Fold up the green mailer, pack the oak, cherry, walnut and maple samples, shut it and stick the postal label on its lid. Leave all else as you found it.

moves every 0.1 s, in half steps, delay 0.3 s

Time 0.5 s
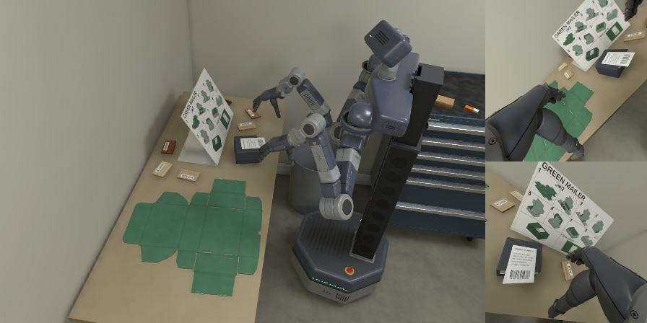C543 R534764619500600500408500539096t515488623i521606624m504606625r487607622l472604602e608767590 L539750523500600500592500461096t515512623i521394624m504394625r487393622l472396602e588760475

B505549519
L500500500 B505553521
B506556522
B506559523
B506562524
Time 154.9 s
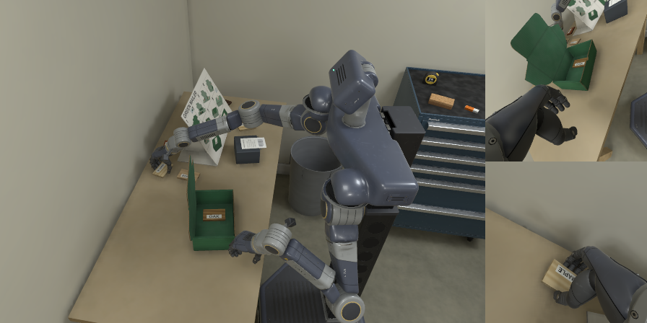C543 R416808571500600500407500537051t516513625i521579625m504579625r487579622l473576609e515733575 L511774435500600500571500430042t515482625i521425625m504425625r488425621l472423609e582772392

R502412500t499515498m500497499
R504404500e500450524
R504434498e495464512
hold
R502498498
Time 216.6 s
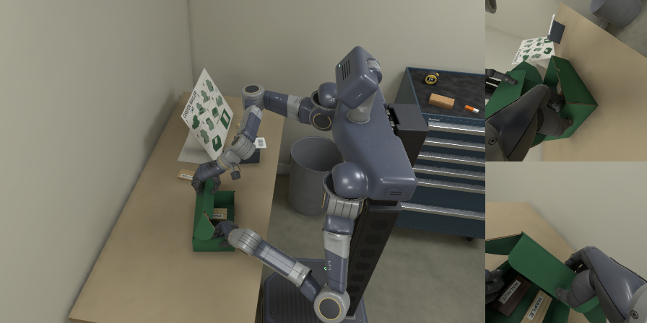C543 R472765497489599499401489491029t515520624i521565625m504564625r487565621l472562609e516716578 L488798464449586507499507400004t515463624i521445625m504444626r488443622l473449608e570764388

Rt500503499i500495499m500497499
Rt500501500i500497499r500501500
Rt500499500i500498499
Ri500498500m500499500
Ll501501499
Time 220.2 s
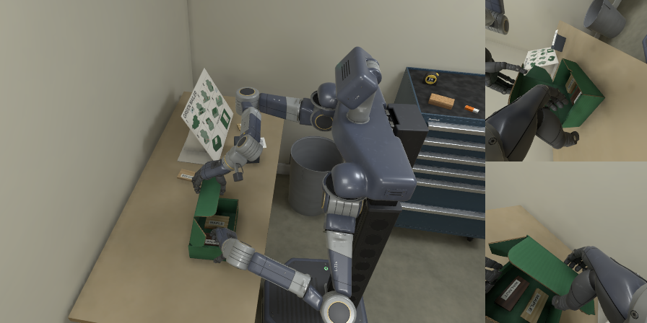C543 R477755488490599500401490504068t515505624i521588625m504587625r487587622l473589609e510712566 L486784446451586513486508401061t515491624i521416625m504416625r487415621l473414609e571753377

R511474624m500501500e560492614 L484488490526492474500
R511480622498498500500m500501500 L485488492528492473500
R507494594485488506500 L482488491528492473500
R504510566470480513500 L480488489526492474500
R500518551460474516500 L480488489526492474500
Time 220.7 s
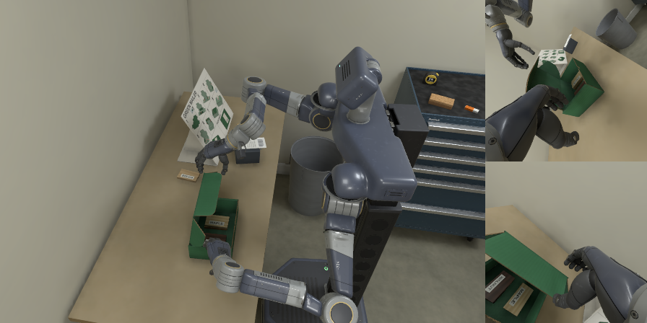C543 R479743506489599500401489504064t515508624i521586626m504586625r488587622l473589609e518707582 L482779432463589525492524403061t515491624i521416625m504416625r487415621l472413609e569750375

R497522545458472517500e645608562 L480488491526492474500
R497526543456472517500e645598534 L479488493527492476500
R496528541456472519500 L478488491527492476500
R494526539458474519500 L482490491527494476500
R492526538462476516500 L483490493525494478500
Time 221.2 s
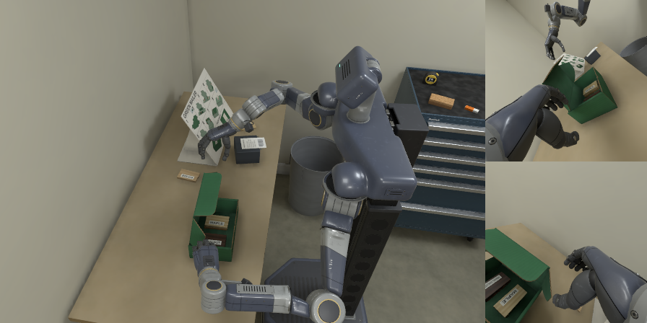C543 R479745522482595475403479491065t515507624i521587626m504587625r488587622l473589609e551729607 L478776430481587545507547412061t515491624i521416625m504416625r487415621l472413609e560750377

R490528538462476516500e549588452 L483490493523494478500
R490530538460474516500e526612421 L483490493525492476500e475496506
R493530535458472519500 L481490493526492474500
R495530531458470519500 L480492491526492474500
R492532526458470519500 L483492493527492476500
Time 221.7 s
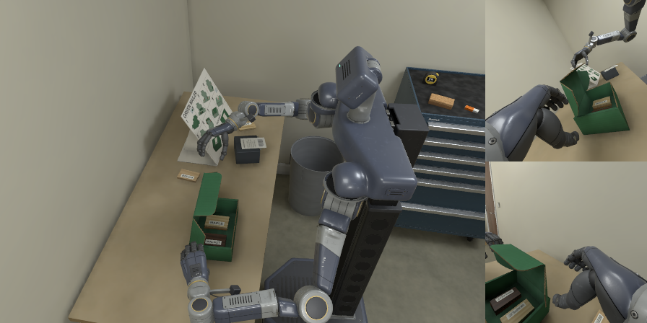C543 R477752533480572434412457480065t515507624i521587626m504587625r488587622l473589609e577750603 L472773429498575566526564428061t515491624i521416625m504416625r487415621l472413609e553751380

R491534518460472518500 L483490495527492476500
R489538494472474513500 L485492496528492473500e481516523
R485542458487476506500 L486492498528492473500e484520527
R486534435496480501500 L486492504525496476500e484516525
R491516431500482500500 L486492514521500479500e480514525
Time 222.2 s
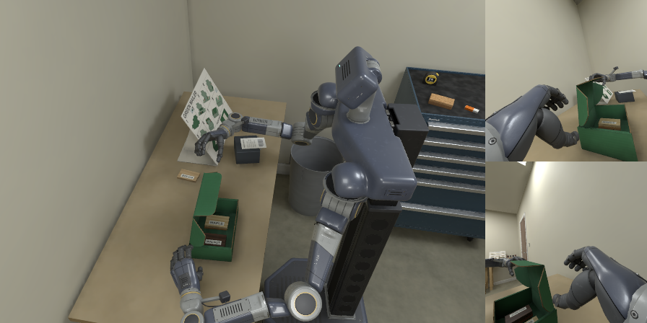C543 R474759539492538408427435480065t515507624i521587626m504587625r488587622l473589609e571768586 L467770427509555583548571448061t515491624i521416625m504416625r487415621l472413609e547751383

R496504448502488500500 L487492534516504485500e478512528
R500500476 L496494563507512493500e476508528
L502496577502516498500e477504524
R502500502500500500500 L505496574500516502500e477502522
L506498554500512502500e482500517
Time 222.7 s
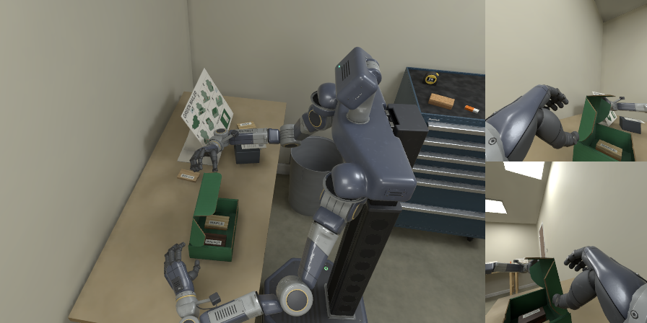C543 R472766525509532406433431471065t515507624i521587626m504587625r488587622l473589609e559767582 L463767431516533593564569465061t515491624i521416625m504416625r487415621l472413609e542756390

hold
L503500504
hold
hold
hold
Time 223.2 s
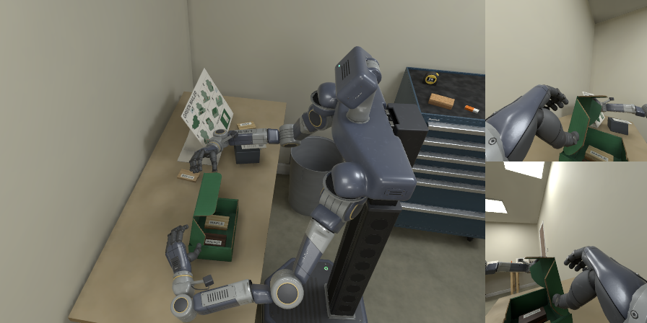C543 R471766525509532406433432471065t515507624i521587626m504587625r488587622l473589609e559767582 L464767446527532591560569458061t515491624i521416625m504416625r487415621l472413609e538757395

R501498478501488504500 L506498523500512502500
R499500452501478506500 L507500545499522506500
R496500446500484502500 L504500550498516502500
R495500452e478496491 L503500546500506498500
R502498459 L510498541
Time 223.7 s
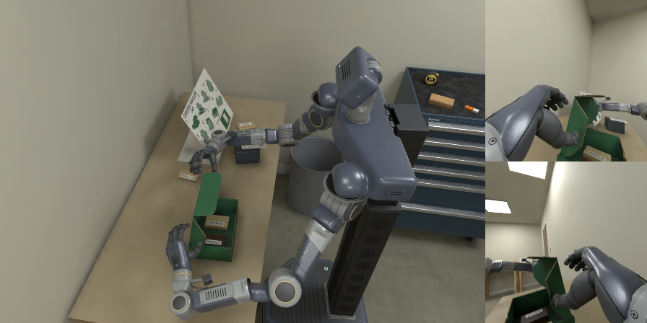C543 R472766521514532406436431467065t515507624i521587626m504587625r488587622l473589609e557766582 L465767449532532589556569455061t515491624i521416625m504416625r487415621l472413609e536756396

R511500464501500506500 L517498534501500506500
R521504477501500518500t501502500 L525502518503498518500t500499501
R530508487502502528500 L533508507503498530500e522516497
R538512494504502538500 L538514500504500538500t501498501e524514496
R542518494505500544500 L540518498504500542500
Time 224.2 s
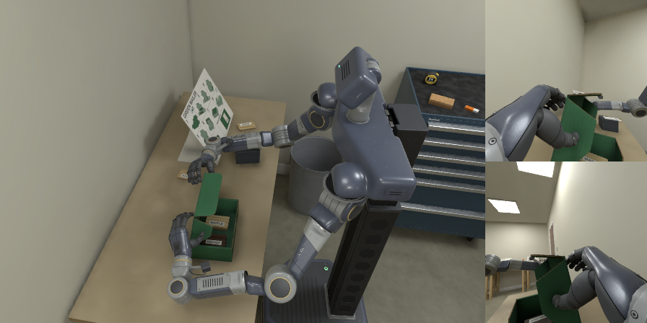C543 R472767510517534407441429463066t515506624i521587626m504587625r488587622l473589609e551765579 L467767460535533587551571452062t514492624i521416625m504416625r487415621l472413609e534758400

R540522496503500546500 L540522498505500546500
R538524496503498546500e521514489 L538524498505500546500t501500500
R534528499505498544500e517510491 L534526497505502544500
R533528501506500542500e517510493 L532526495502502542500i501502501
R530524508522500539500 L528524487486500543500
